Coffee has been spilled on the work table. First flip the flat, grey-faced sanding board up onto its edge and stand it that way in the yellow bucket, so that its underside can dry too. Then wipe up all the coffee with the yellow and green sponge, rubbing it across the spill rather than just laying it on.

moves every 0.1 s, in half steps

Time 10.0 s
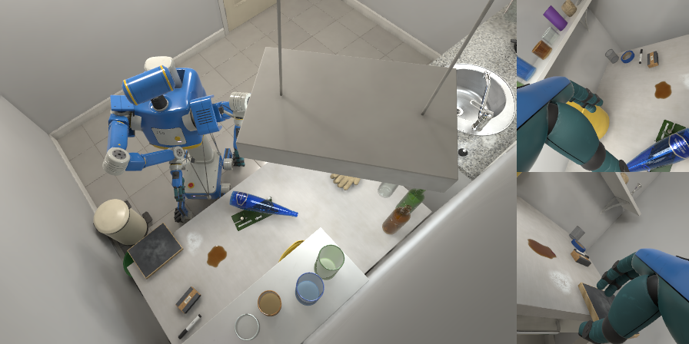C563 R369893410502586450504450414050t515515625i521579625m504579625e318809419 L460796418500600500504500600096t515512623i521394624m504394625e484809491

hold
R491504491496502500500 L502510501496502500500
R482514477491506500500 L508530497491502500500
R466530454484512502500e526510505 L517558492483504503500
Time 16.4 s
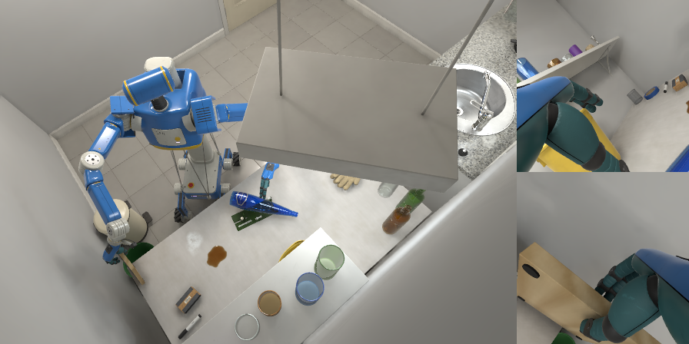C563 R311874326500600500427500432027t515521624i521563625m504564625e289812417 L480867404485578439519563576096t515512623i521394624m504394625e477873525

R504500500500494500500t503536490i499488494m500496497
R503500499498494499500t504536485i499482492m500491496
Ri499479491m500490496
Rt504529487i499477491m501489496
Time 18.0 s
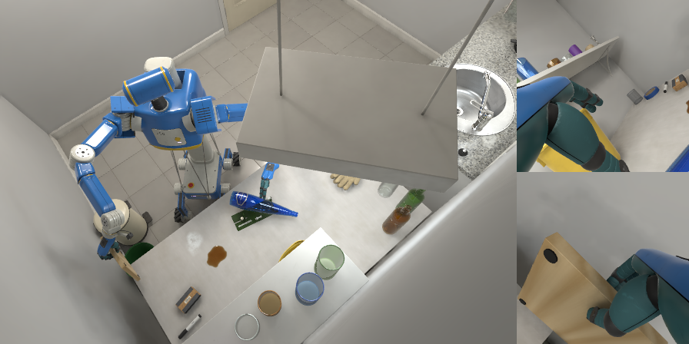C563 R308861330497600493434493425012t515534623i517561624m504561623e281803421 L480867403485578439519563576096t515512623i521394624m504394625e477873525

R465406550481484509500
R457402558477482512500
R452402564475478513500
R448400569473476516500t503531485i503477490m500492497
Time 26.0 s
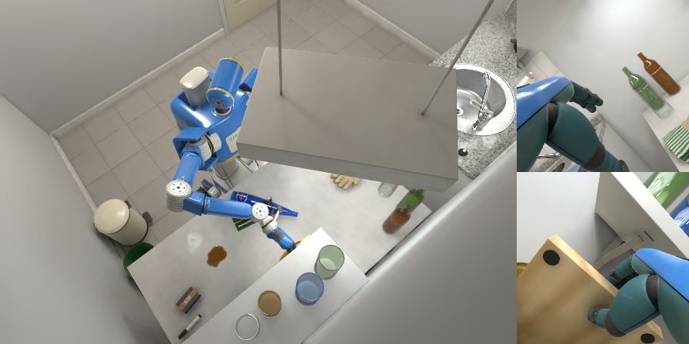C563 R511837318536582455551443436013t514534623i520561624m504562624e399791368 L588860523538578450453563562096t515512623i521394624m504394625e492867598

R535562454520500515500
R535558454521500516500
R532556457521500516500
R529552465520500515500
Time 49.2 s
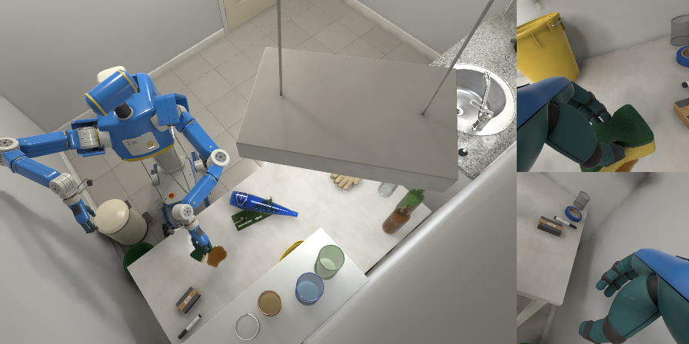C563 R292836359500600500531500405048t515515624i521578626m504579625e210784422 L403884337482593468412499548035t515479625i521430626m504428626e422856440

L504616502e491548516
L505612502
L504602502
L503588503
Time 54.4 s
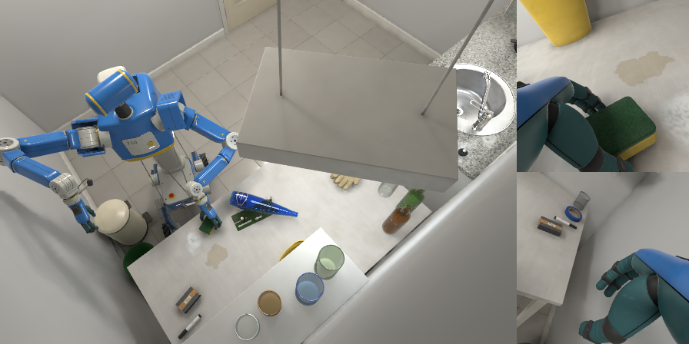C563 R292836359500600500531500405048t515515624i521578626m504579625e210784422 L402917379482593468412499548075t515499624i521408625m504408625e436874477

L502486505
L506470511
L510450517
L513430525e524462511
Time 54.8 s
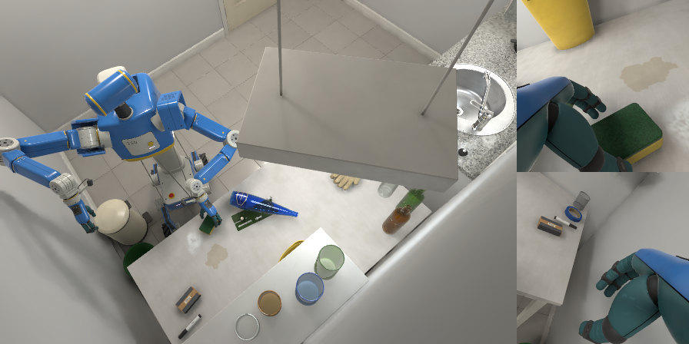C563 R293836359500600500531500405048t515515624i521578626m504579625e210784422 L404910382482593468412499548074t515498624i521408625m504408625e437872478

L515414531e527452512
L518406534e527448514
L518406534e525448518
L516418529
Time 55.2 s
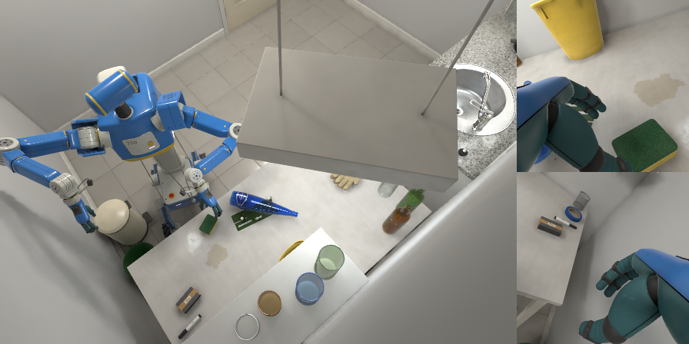C563 R293836359500600500531500405048t515515624i521578626m504579625e210784422 L407893388482593468412500548074t515498624i521408625m504408625e443862482

L511440520
L506464511
L502484505
hold
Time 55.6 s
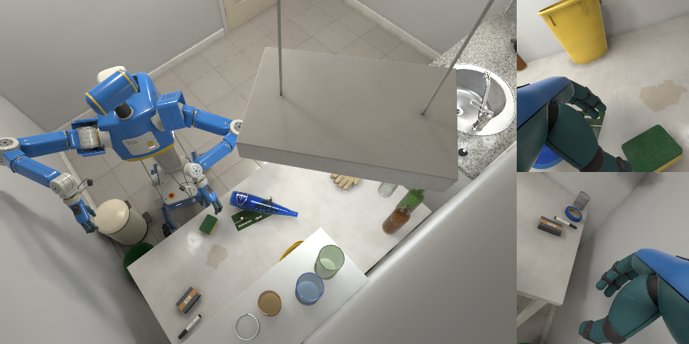C563 R293836359500600500531500405048t515515624i521578626m504579625e210784422 L408887390482593468412500548074t515498624i521408625m504408625e445858484

hold
hold
hold
L497498501
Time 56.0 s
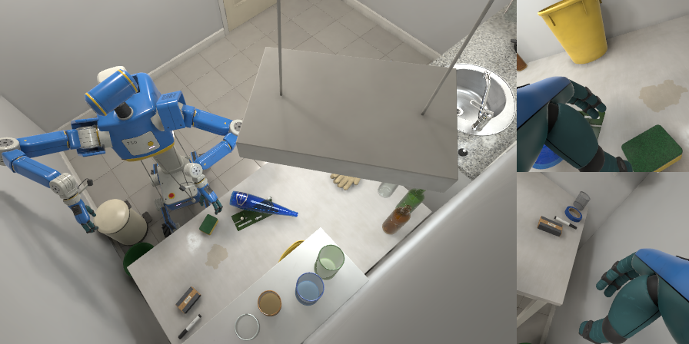C563 R293836359500600500531500405048t515515624i521578626m504579625e210784422 L408887390482593468412499548074t515498624i521408625m504408625e445858483

hold
hold
hold
hold
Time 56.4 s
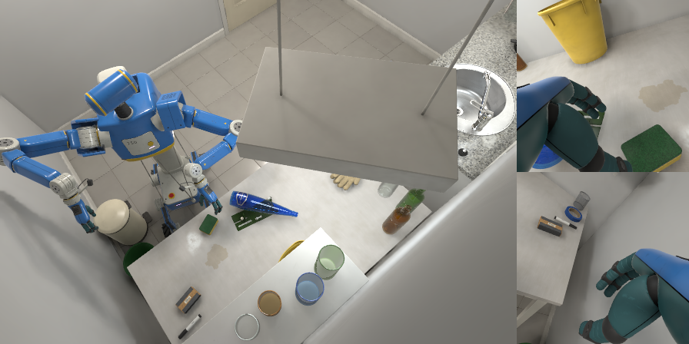C563 R293836359500600500531500405048t515515624i521578626m504579625e210784422 L408887390482593468412500548074t515498624i521408625m504408625e445858483

hold
hold
hold
hold
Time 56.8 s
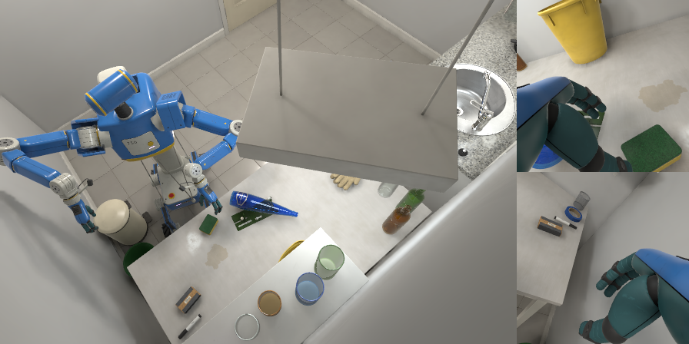C563 R293836359500600500531500405048t515515624i521578626m504579625e210784422 L408887390482593468412499548074t515498624i521408625m504408625e445858483

hold
hold
hold
hold
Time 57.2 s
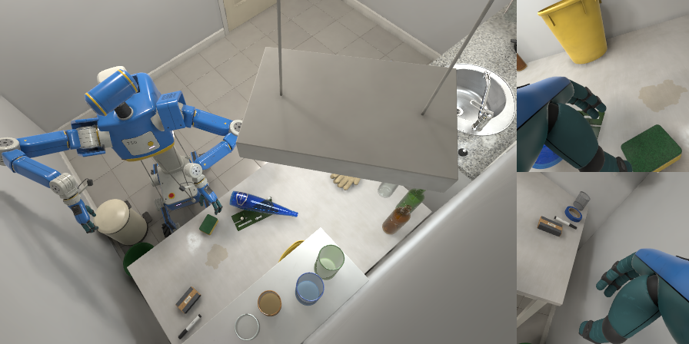C563 R293836359500600500531500405048t515515624i521578626m504579625e210784422 L408887390482593468412499548074t515498624i521408625m504408625e445858483

hold
hold
hold
hold
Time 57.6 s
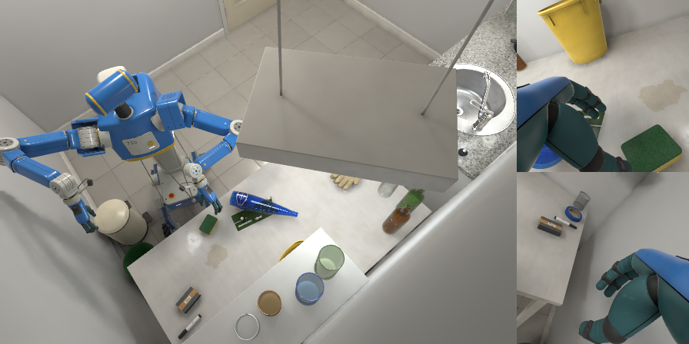C563 R293836359500600500531500405048t515515624i521578626m504579625e210784422 L408887390482593468412499548074t515498624i521408625m504408625e445858483

done
